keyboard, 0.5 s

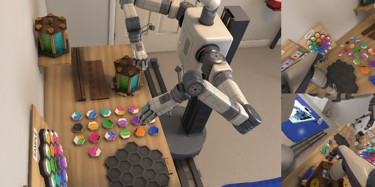R 108 1023 1119, 0 100 0, 41 0 -91, 35, tips 15 22 124, 24 72 126, 6 72 125, -10 40 66, -21 39 59. L 155 889 688, 0 100 0, 98 0 21, 96, tips 15 12 123, 21 -106 124, 4 -106 125, -13 -107 122, -28 -104 102. Base. Camera 1197, 8 74 67, 99 -11 0

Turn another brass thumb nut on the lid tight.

R> d1 f5 q57 x10 thumb 0 4 0 index 0 -6 0 middle 0 -5 0
